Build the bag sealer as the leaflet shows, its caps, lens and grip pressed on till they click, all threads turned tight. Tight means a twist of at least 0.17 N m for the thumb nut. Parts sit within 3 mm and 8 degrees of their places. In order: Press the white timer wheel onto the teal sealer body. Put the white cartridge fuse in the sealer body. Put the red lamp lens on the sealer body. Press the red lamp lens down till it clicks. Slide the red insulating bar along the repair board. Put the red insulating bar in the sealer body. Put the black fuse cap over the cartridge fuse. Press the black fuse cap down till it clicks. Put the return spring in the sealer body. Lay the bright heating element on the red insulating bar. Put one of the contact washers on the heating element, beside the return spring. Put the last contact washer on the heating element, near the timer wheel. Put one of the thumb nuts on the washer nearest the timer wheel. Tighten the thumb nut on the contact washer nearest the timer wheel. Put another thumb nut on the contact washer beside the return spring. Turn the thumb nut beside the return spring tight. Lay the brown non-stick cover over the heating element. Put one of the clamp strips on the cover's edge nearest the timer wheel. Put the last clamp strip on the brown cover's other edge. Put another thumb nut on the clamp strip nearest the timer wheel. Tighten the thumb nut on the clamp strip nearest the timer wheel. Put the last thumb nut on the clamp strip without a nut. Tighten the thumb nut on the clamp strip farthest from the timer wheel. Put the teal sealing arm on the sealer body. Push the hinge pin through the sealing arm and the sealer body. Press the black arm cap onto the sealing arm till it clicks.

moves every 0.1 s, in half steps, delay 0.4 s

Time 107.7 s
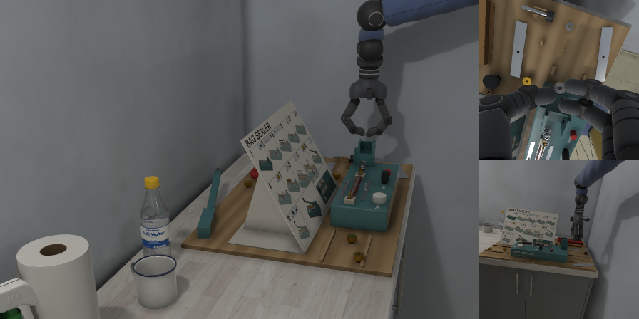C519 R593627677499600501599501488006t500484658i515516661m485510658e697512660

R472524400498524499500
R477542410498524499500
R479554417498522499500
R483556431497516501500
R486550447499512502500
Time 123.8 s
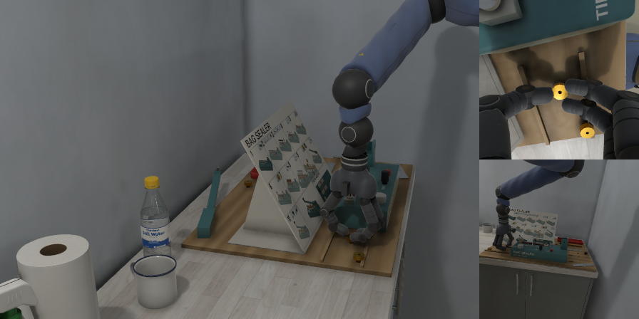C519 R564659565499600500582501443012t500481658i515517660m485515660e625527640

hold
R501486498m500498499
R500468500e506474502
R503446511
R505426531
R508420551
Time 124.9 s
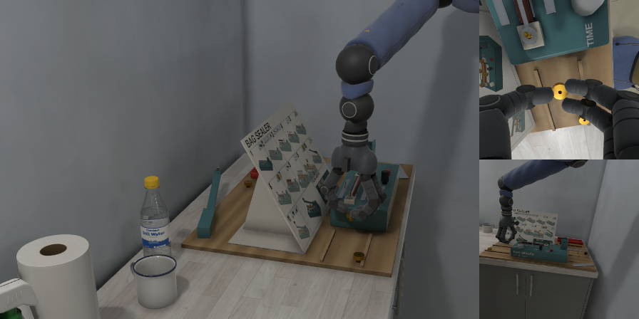C519 R564646570499600500582501443012t500481658i515517660m485515660e633516644

R503496524t500504498i500496498m500498499
hold
hold
R501496496
hold
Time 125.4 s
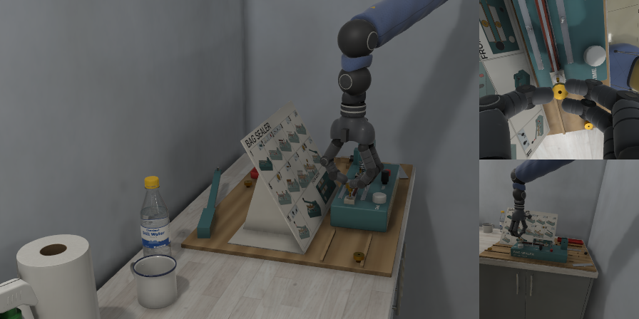C519 R566634589499600500582500443012t500481659i515517661m485515659e647509649

R501500496
R501504496502500501500
R501506496
R501508496
R501508498
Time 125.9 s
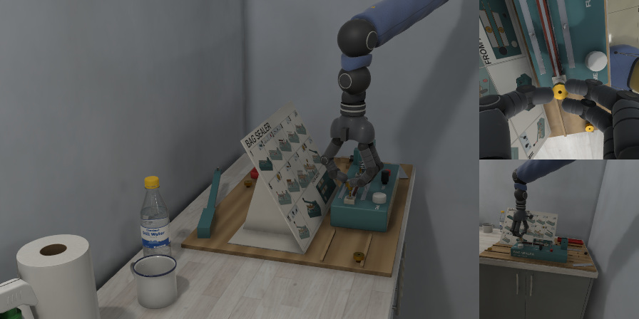C519 R567634590499600500582501443012t500481659i515517661m485515660e648509650

R501506498
R501506498
R499506496
R499504496
hold
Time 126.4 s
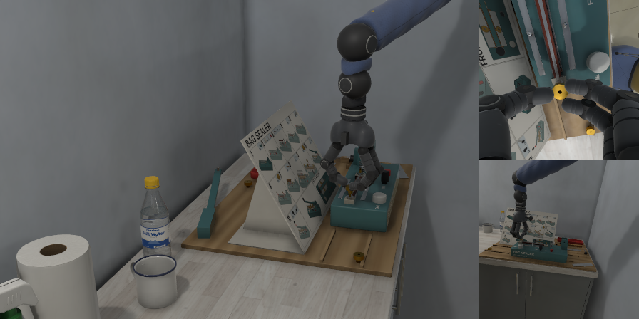C519 R567637590499600501582501443012t500481659i515517661m485515660e647511650

R501496498t500505497i500495498
hold
hold
hold
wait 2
Rt500502499i500497499m500499500
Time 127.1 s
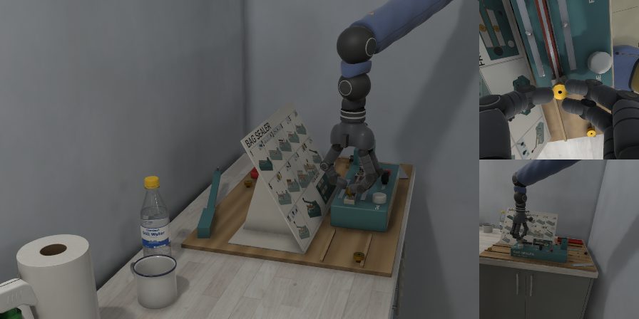C519 R567638590499600501582501443012t500481659i515517661m485515660e647512650

Rt500500499i500499500m500499500
Rt500498500i500502500m500502500
R501498496t500497500i500503500m500503500
Rt500495501i500505500m500505500
Rt500497500m500505500
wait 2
R499494497m500501500
R501488498
R506486494497500495500
R515492488493498489500
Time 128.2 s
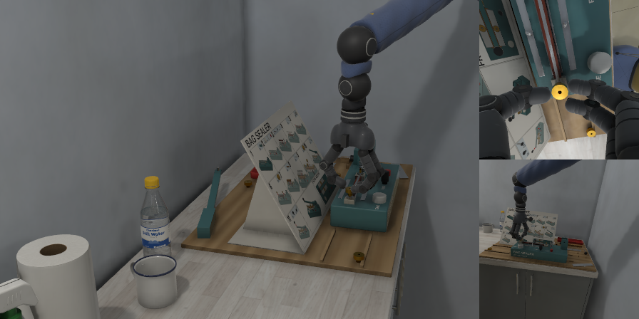C519 R567638590499600501582501443022t500477659i515522661m485520660e647512650

R515502488491498489500
R508508494
R510506501
R521504507
R530504504t500500501
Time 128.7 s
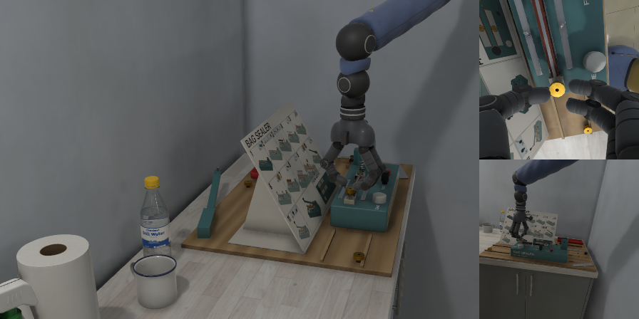C519 R568636589503600498583497444022t500477658i515522661m485521660e647511650

R530504487
R516504470t500500502
R496504461
R478504470
R468502487t500499503e469500486
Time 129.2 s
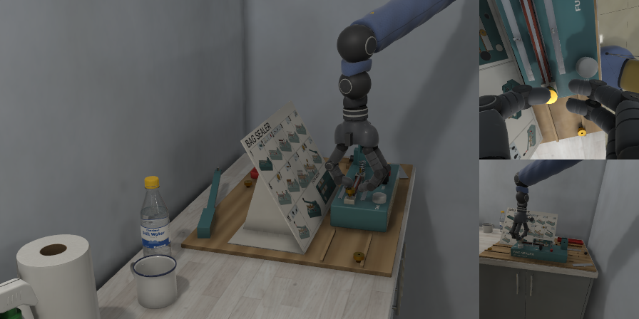C519 R572638590505600496583494444022t500477657i515522661m485521660e650512651

R472502508
R486502525t500496504
R507502530
R526502523t500494504
R534504507t500494504
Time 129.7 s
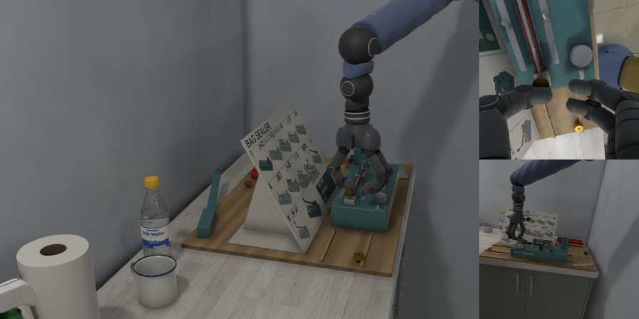C519 R571638585505600497582494444019t500480657i515522661m485521660e645512649

R530504487
R516504471t500496503
R498506461t500497503
R479506468
R467506485t500498503e468502487
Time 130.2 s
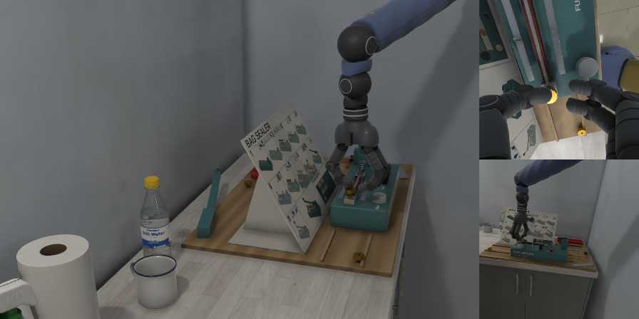C519 R572638590505600496583494444021t500478658i515522661m485521660e650512651

R473506506
R488506523
R506504532
R525504525
R534504507
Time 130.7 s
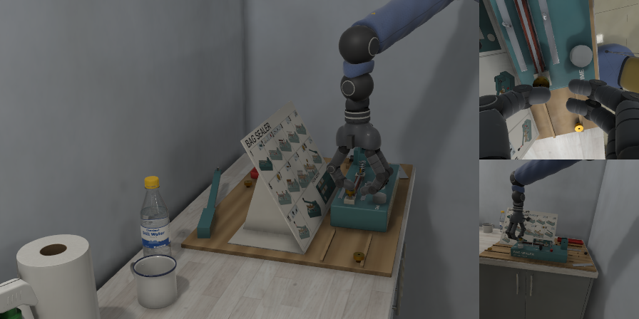C519 R570638585505600497582494444022t500477658i515522661m485521660e645512649

R530506485t500495503
R516506470t500497503
R496506461
R479506468t500499502
R469506486t500499502e470504488
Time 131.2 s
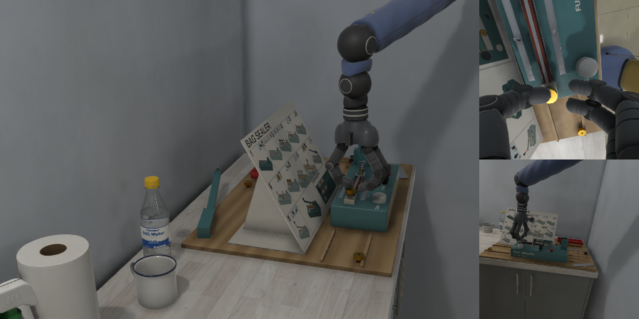C519 R572637590505600496583494444023t500476659i515522661m485521660e650512651

R473506506499500497500e484498492
R488506523t500497503e504500501
R505504529e523508512
R525504525t500495504e533510515
R534504507t500495504
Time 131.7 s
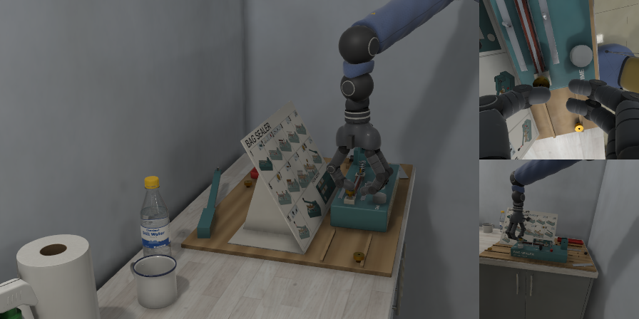C519 R570638585505600497582494444022t500477658i515522661m485521660e645513649

R532504485
R516506470
R498508461
R479508468t500499502
R467506485
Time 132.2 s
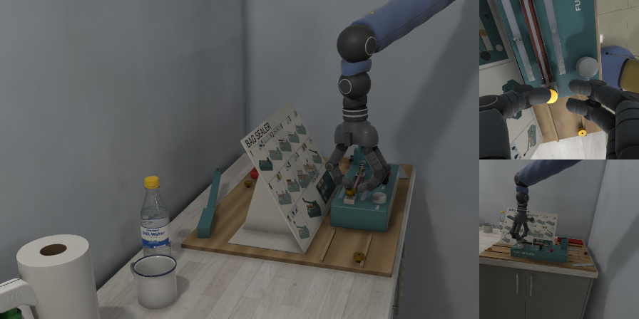C519 R572638590505600496583494444023t500476659i515522661m485521660e650512651

R473506506t500498502
R488506523
R507504530e520500509
R525504525t500495503
R534504507
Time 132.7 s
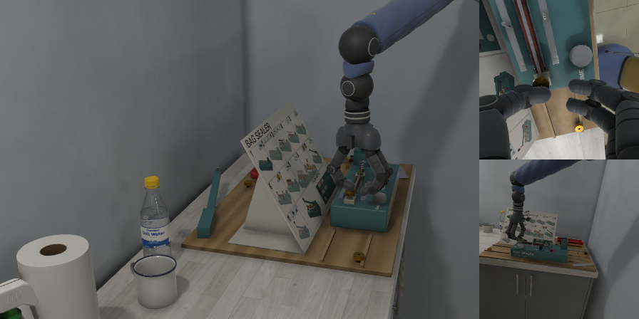C519 R570638585505600497582494443021t500478659i515522661m485521660e645513649

R532504485t500496503
R516506470
R496506461
R477506467t500500502
R467506485
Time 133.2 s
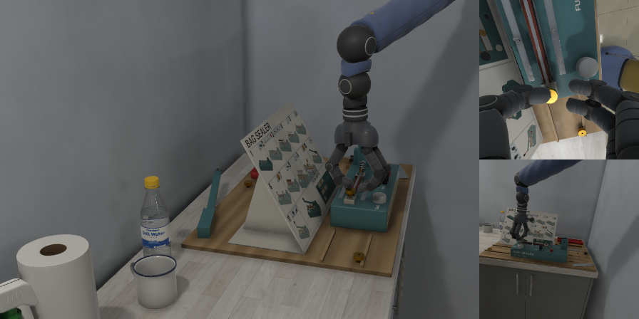C519 R572638590505600496583494444023t500476659i515522661m485521660e650512651

R472506508
R487504525t500497503
R507504530e522500509
R526504523
R534504505t500496503
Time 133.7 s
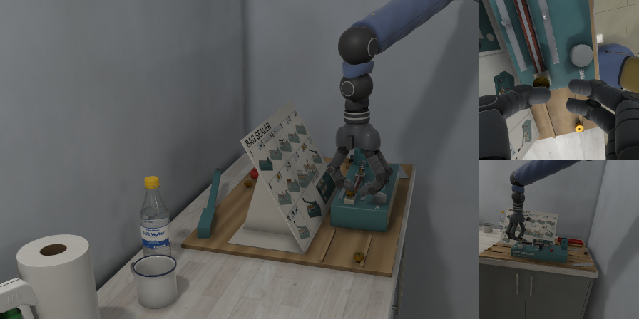C519 R570638585505600497582494443021t500478658i515522661m485521660e645513649

R532504485t500496503
R516506470t500498503
R498506461
R479506468t500500502
R467506485
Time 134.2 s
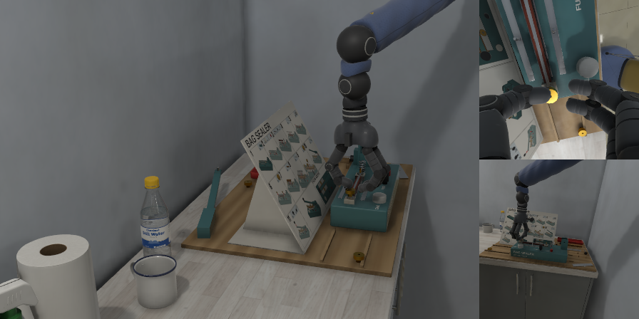C519 R572638590505600496583494444023t500476659i515522661m485521660e650512651

R473506506
R488506523e504500501
R507504530
R526504523
R534504507t500495503
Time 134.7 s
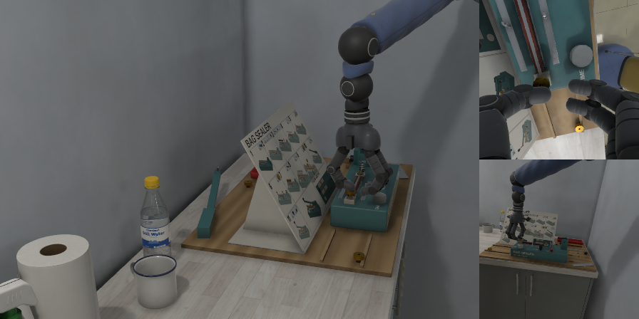C519 R570638585505600497582494443021t500478659i515522661m485521660e645513649

R532504485
R522506478
Rt500499502
R503506491t500500502
hold
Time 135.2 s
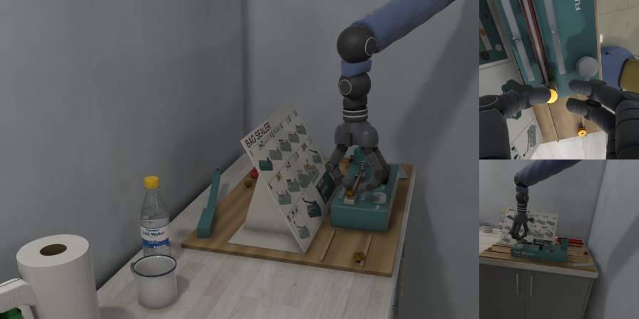C519 R572638590505600496583494444022t500477659i515522661m485521660e649512651

Rt500500502
Rt500500502
R498506487
R490506473t500501501
R477506474
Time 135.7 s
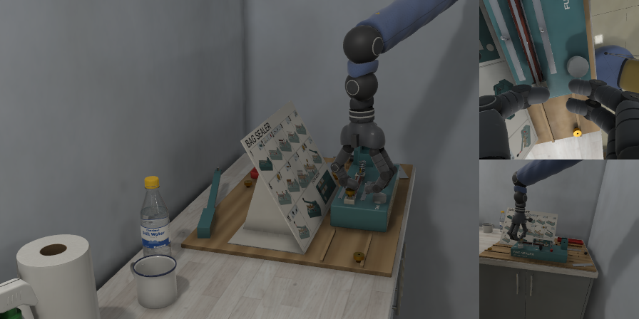C519 R575638588505600497582494444024t500475659i515522661m485521660e650512651

R468504487t500499502
R472504508
R486504523
R507502530t500495503e522500509
R526502523e530500512
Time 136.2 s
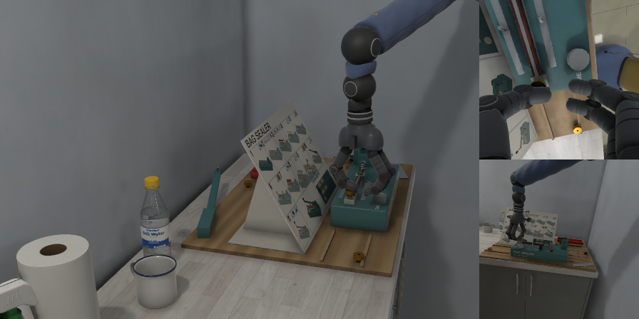C519 R572638585505600497582494444020t500479658i515522661m485521660e646513650

R534504507t500495503e526506511
R532504487e516506508
R518504470t500497502
R498506461t500499502
R480506470
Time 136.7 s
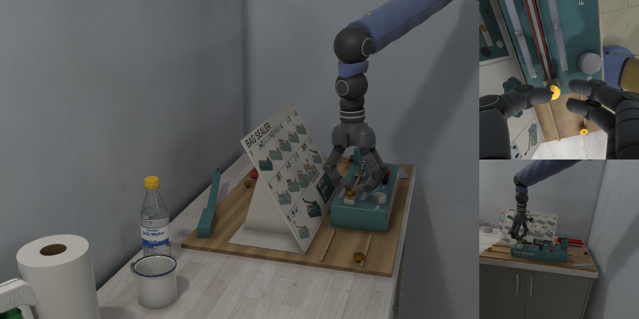C519 R570638590505600496583493444021t500478658i515522661m485521660e648512650

R468506487t500500502
R473504506
R486504523
R495500528502500501500
R498496518503500503500
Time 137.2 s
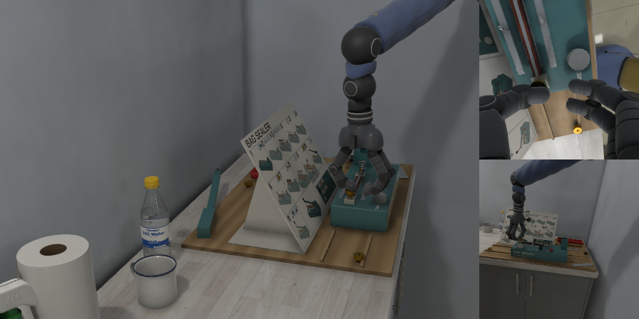C519 R572638585505600497582494444023t500476658i515522661m485521660e646512650

R493498508504500506500t500496502
R491504503506500508500
R494512500504500508500
R499516497t500501499
R501514498502500501500
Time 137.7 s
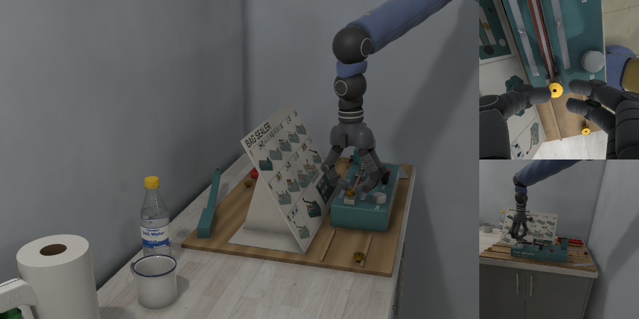C519 R568638589505600497583495444022t500477659i515522661m485521660e646513650

hold
Rt500501499
Rt500505499i500495499m500496500
Ri500494499m500495500
Rt500505500
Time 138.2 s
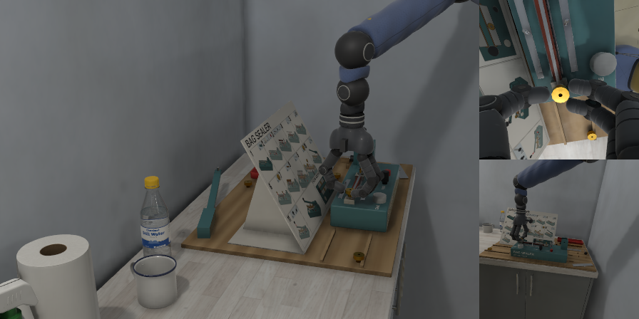C519 R567642590500600500583500444023t500476659i515522661m485521660e646515650

Rt500499500i500495500m500495500
Rt500499500i500499500m500499500
Rt500505496i500495497m500495497
Rt500513492i500490494m500491494
Rt500518490i500486492m500487493
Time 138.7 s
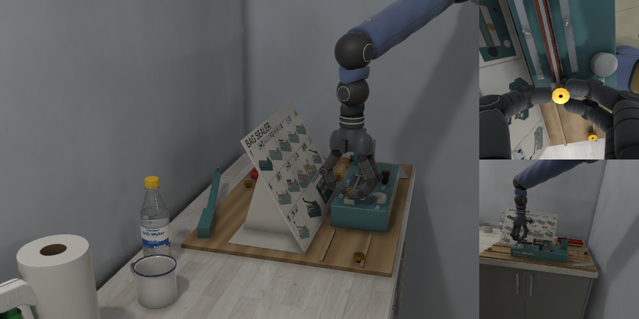C519 R567642591500600500583500444016t500480658i515518660m485518660e646515650

Rt500516491
Rt500516491i500486493m500487494
hold
Rt500516491
Rt500515491m500488494
R501496496500502500500
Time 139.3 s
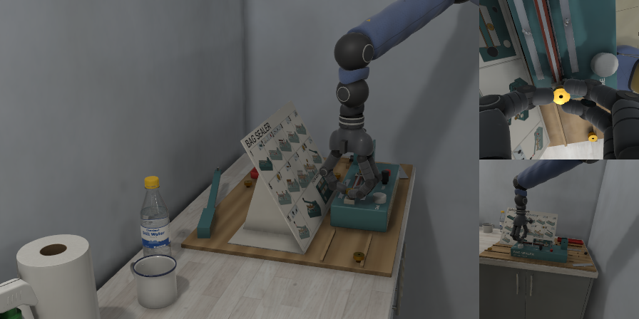C519 R567642591500600500583500444010t500482657i515515659m485514658e646515650

R501496496500514500500t500514492i500487494m500489495e502500501
R501496496500526500500i500488494
R501496496502530501500m500490495
R501496496502532501500t500513493
R501496496500532500500
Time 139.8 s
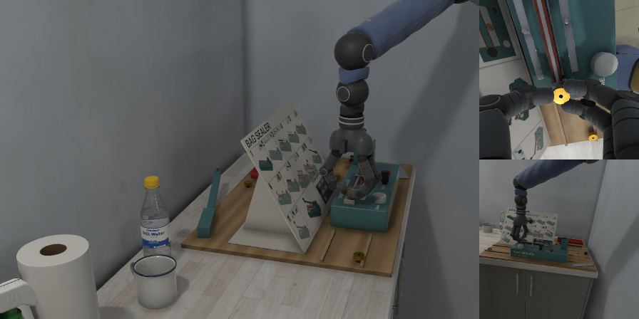C519 R567642591500600500582500443010t500482657i515515659m485514659e646515650

R501496496500532500500
R501496496502534501500i500489494
R501496496502534501500m500491495e505504504
R501496496500532500500m500491496
R501496496500532500500i500489495
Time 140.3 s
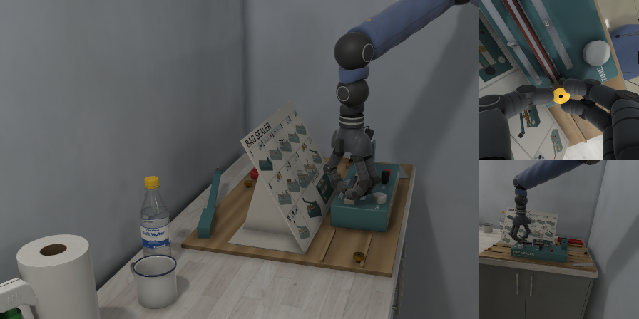C519 R567642591500600500564500423010t500482657i515515659m485514659e646516650

R501496496500532500500
R501496496502532501500
R501498496502532501500t500512494i500490495
R501498496500534500500e502504501
R501496496500534500500t500511494i500491495
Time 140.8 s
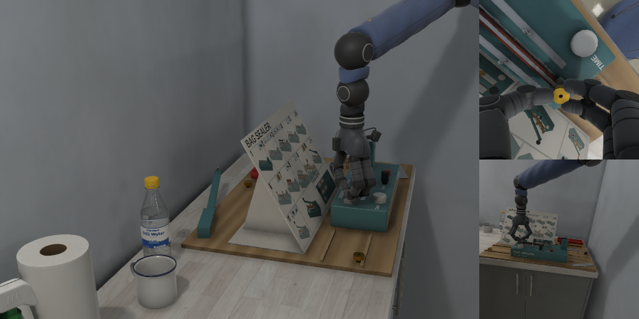C519 R567642591500600500535500406010t500482658i515514659m485514659e647517651

R501496496502532501500m500491496
R501498496502532501500e497488497
R501498496500532500500e494476494
R499496496500524500500
R501496496500516500500
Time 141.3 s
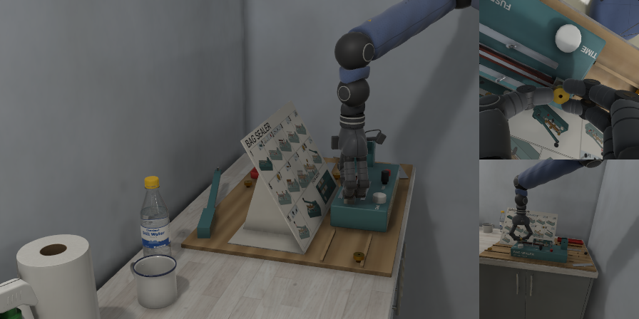C519 R567642591500600500506500400010t500482658i515514659m485514659e648518651

R501496496500512500500
R501496496500512500500
R499496496502512501500
R499496496502512501500e500498500
R499496496500512500500
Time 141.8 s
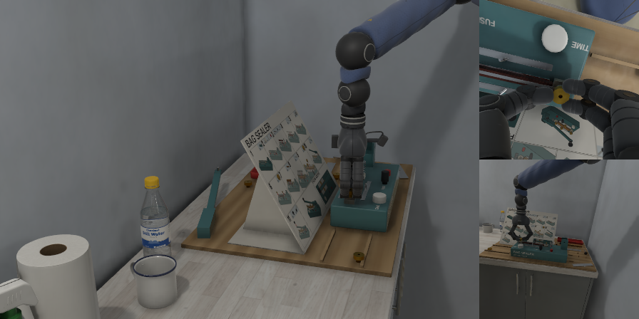C519 R567642591500600500484500401010t500482658i515514659m485515660e647516651

R499496496500512500500
R501498496500512500500
R501498496500512500500
R499496496501512498500
R499496496501512498500
